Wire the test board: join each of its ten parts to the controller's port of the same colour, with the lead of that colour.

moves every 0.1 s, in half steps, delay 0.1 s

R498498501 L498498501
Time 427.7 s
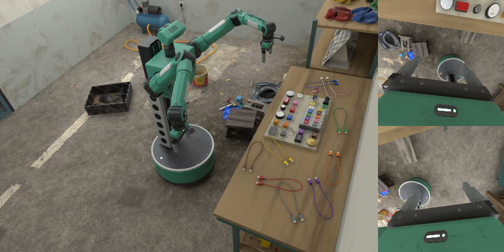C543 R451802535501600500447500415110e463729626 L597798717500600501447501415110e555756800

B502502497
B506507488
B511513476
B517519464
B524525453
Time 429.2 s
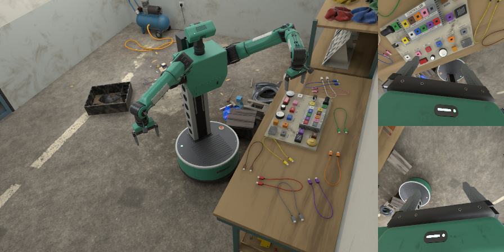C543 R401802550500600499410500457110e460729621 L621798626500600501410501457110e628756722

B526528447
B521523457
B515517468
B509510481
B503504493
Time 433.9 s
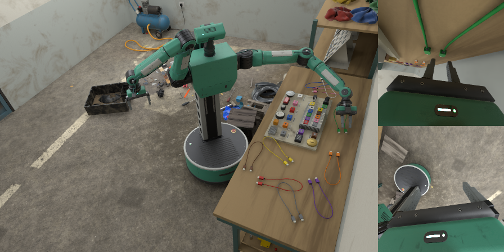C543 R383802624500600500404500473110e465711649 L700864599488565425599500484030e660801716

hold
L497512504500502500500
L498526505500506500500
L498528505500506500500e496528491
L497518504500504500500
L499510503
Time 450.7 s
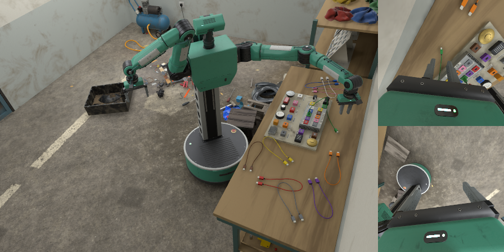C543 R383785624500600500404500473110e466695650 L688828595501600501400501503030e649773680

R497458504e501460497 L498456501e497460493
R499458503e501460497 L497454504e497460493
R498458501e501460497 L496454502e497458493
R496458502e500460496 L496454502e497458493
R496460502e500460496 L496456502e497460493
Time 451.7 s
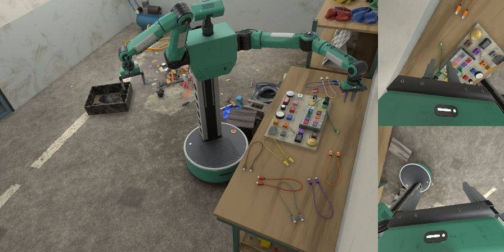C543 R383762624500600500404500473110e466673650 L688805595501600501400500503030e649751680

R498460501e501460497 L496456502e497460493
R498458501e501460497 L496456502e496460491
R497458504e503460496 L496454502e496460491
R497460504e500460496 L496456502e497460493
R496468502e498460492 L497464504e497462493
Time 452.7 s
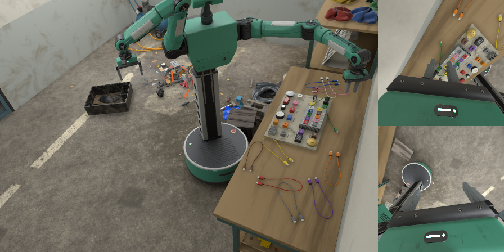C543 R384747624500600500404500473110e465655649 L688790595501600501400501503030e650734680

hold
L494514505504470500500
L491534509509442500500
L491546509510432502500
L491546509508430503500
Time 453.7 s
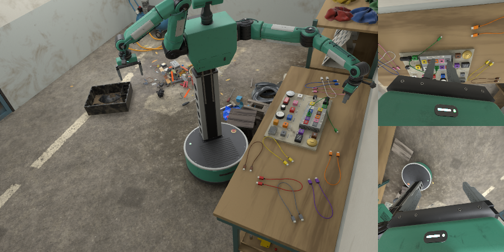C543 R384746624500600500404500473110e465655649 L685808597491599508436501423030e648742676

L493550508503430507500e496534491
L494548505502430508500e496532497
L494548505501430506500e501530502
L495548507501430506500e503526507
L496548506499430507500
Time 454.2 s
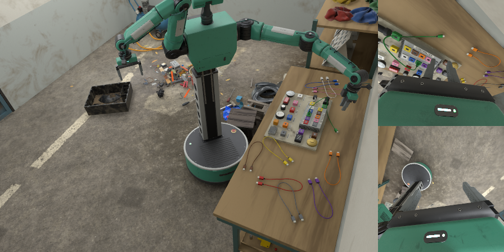C543 R384746624500600500404500473110e465655649 L684822598482598502496502400030e648749676

L498550505497430508500
L496550506497430508500
L497550508496430506500
L499548507495430507500
L499548507494430505500e513516536
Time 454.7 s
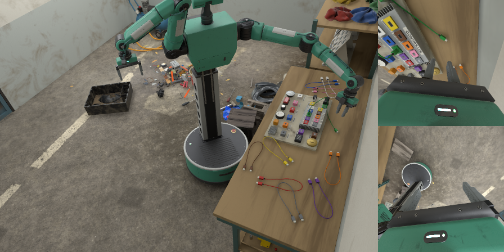C543 R384746624500600500404500473110e465655649 L684837600479597487557501418030e651756684

L501548506494430505500e510508531
L499548507493430503500e511512532
L502550508493430503500e507516534
L502552508488432503500e508516530
L502554508484436503500e506514526
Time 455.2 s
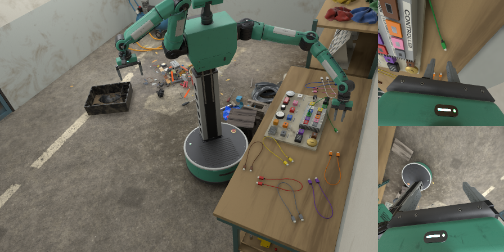C543 R384746624500600500404500473110e465655649 L685851601490595470595500468030e654759694

L501554506479444503500
L499548503479452501500
L501538502482464500500
L501526502486474498500
L498512501491486500500
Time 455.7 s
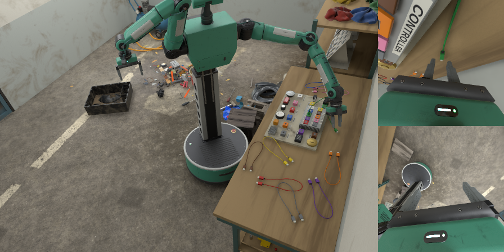C543 R384746624500600500404500473110e465655649 L686864602505588453599500511030e655763700

hold
hold
hold
hold
L498512501
L499526503
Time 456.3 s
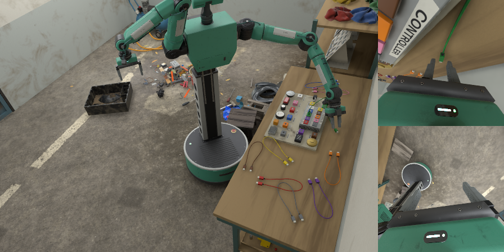C543 R384746624500600500404500473110e465655649 L686865602507587451599501515030e655763701

L496528502
L498518501501502497500
hold
L497500504500500500500
hold
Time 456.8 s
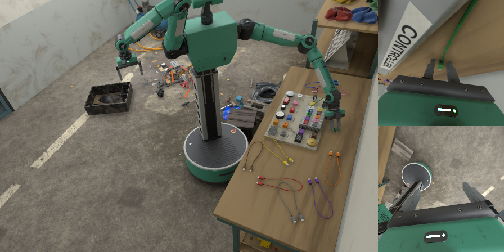C543 R384746624500600500404500473110e465655649 L686871602507587451599500514030e654767699

L496496502500500500470
L498496501
hold
hold
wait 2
L499480503
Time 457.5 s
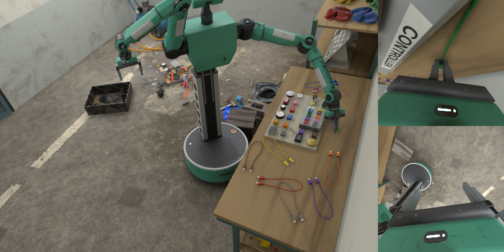C543 R384746624500600500404500473110e465655649 L686871602507587451599500514011e654768699

L507466510500498500500
L530470530
L554484552
L572494568e505506533
L576498570
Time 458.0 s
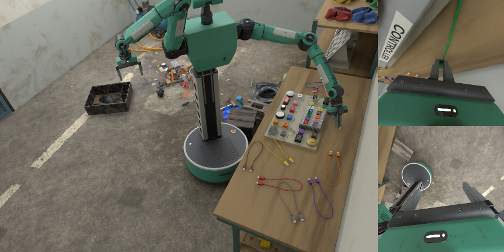C543 R383746624500600500404500473110e465655649 L693866608507587452599500515011e656765705

L565502562
L550504549
L526514527
L510520511499500498513
L498516501
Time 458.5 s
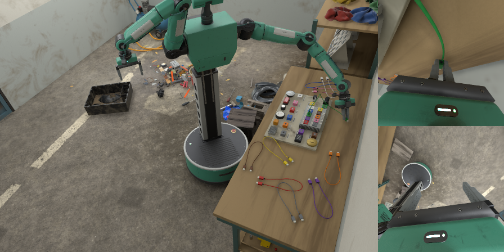C543 R384746624500600500404500473110e465655649 L708868622507587451599501515011e656769710

hold
hold
L496494502497500499500
L496492500481500498500
L496490497464500495500
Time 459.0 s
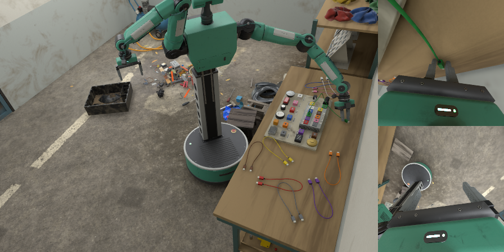C543 R384746624500600500404500473110e465655649 L708871622507587451599500515024e655771710

L498488501455500493500
L499486503456500492500
L502490504472498493500
hold
L496496497497500499500
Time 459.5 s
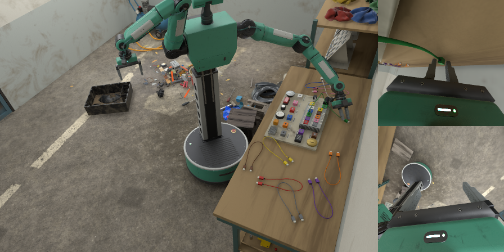C543 R384746624500600500404500473110e465655649 L708869622511566426599500515024e653780723

hold
hold
hold
hold
L498438501507498501500
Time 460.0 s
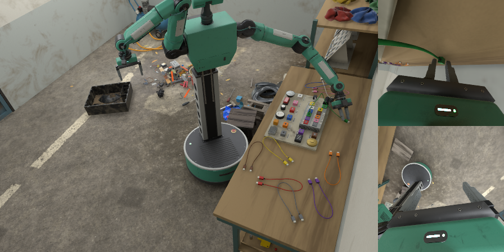C543 R384746624500600500404500473110e465655649 L708869621512565425599500515024e653781723

L499394498512494503506e531408523
L504430503510482502500e522434509
L497506499505476502500e504486485
L498544496501482502500
L499548498500492500500
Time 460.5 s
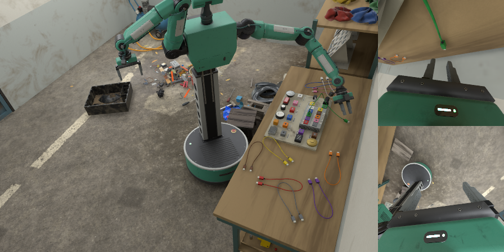C543 R383746624500600500404500473110e465655649 L708858621518570431597500526030e657768725

L499530503
L497506504
hold
R495500503 L496496502
L498500501
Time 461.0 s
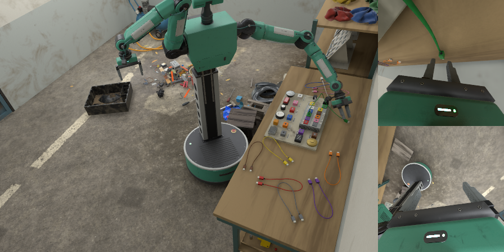C543 R384746624500600500404500473110e465655649 L709865621521570432596500529030e656772723

L498514501
L498524501
L496524500
L498516501
L496508502
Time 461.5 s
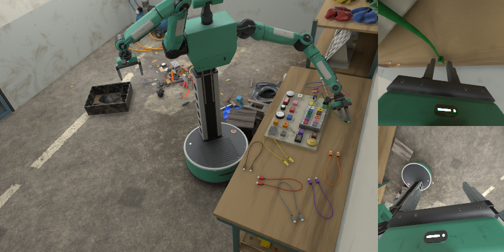C543 R384746624500600500404500473110e465655649 L709869621521570432596500529030e654776721

hold
hold
L498496501500500500470
hold
hold
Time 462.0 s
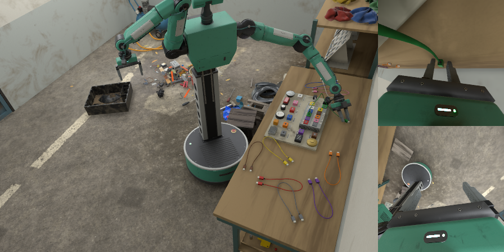C543 R384746624500600500404500473110e465655649 L708871621521570432596500529020e654778721

hold
hold
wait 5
L495474498508502503500
L495448498519504507500
L499416498533506509500
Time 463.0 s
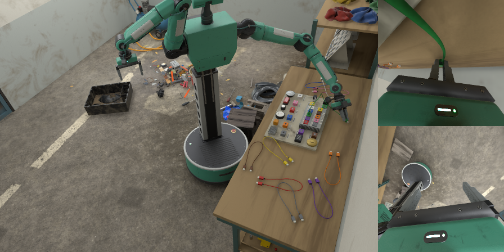C543 R384746624500600500404500473110e465655649 L708868620519573435596500528011e655775720

L496400500543510511500e516424477
L487386511553516513500e511438477
L474382528561524513500
L455394546562536508500
L438412561560544505500
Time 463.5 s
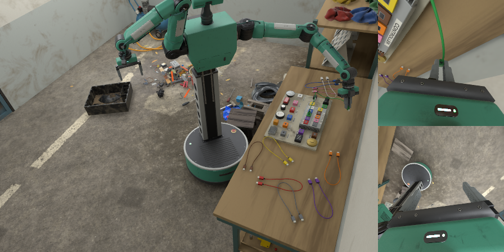C543 R384746624500600500404500473110e465655649 L705841623504596471599500514011e659756716

L428430572557550499500
L425436576556552496500
L427450575556550491500
L429470569557548489500
L444518555560538482500e496502455
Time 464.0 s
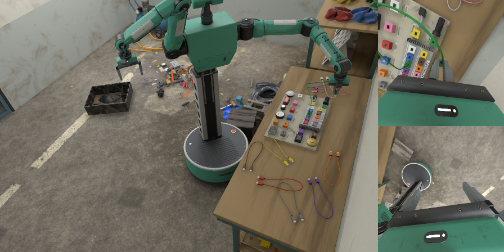C543 R384746624500600500404500473110e465655649 L688825642508598520595498470011e660748718

L461568539560528478500e490522418
L478596519553518477500e481540396
L490602507543510479500e473552398
L495584504532506483500e472550414
L495560504521504488500
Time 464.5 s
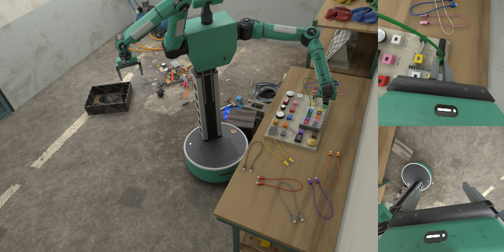C543 R384747623500600500404500473110e465655649 L682845649531575558588500453011e656754700

L495530504511502495500
hold
L498498501
hold
L497500499
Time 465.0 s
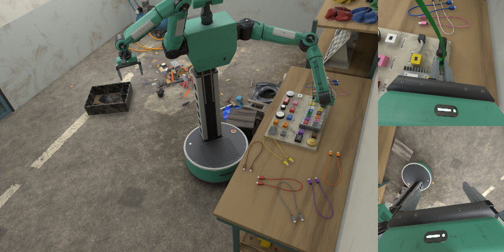C543 R384746624500600500404500473110e465655649 L682851649535570563587500451011e653760692

L498516501
L499530503
L503526510
L508510516499500498500
L509500518
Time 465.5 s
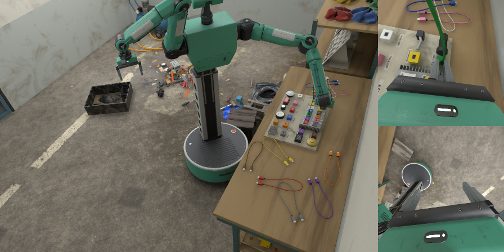C543 R384746624500600500404500473110e465655649 L682856650535570563587501451011e652763691

L505496515
L500498509
L497500504
L497506499
L497512499
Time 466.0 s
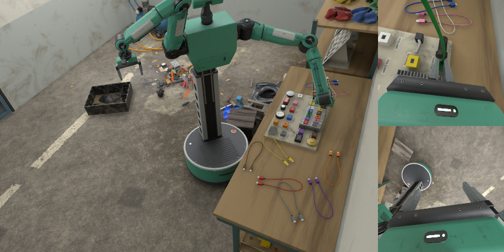C543 R384746624500600500404500473110e465655649 L684856652535569563587500451011e653763693

hold
L496508502
hold
hold
L496512502
L496518502
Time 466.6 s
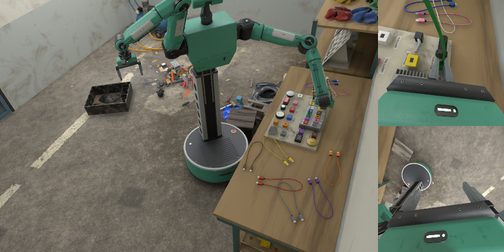C543 R383746624500600500404500473110e465655649 L684857652536569563587499451011e652764692

L496522502
L499526503
hold
hold
L496518502
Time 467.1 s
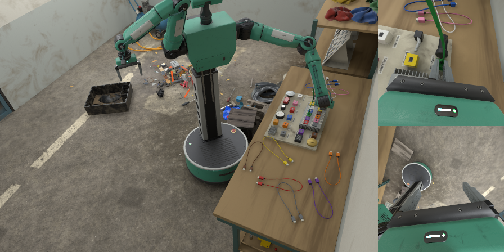C543 R383747624500600500404500473110e465655649 L684859652536568564587500452011e651765690

hold
L496516502
L496508502
L496502502497500504513
L496500502
L499496503
hold
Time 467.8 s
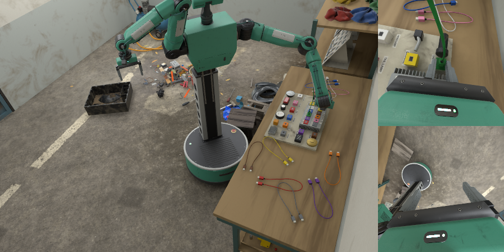C543 R384746624500600500404500473110e465655649 L684860652535569564587501451024e652765691

hold
L496494500
L496494497
L492484488e497490488
L486468480
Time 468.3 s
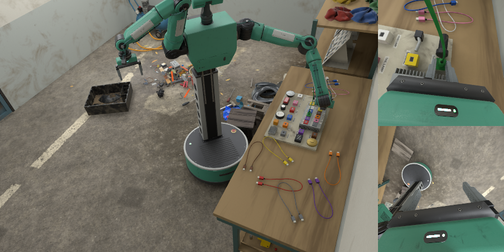C543 R384746624500600500404500473110e465655649 L683859652535569563587500452024e652765691

L483438475
L483410477495502503500
L489380490479512512500
L493368508464524522500e540422621
L499378525458538529500
